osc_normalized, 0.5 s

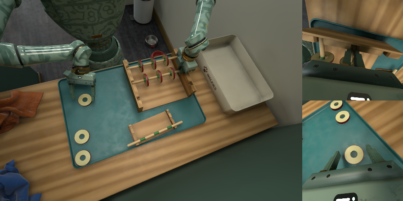R 527 -143 840, 65 -28 -71, -39 -92 0, 80. L 541 354 882, 0 0 -100, 100 0 0, 10. Base. Camera 843 -2 1527, -28 22 -93, 34 93 12

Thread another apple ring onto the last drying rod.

[0.000, 0.000, 0.000, 0.000, 0.000, 0.000, -0.45, 0.001, -0.003, -0.003, -0.001, 0.007, 0.000, 0.54, 0.000, 0.000, 0.000]
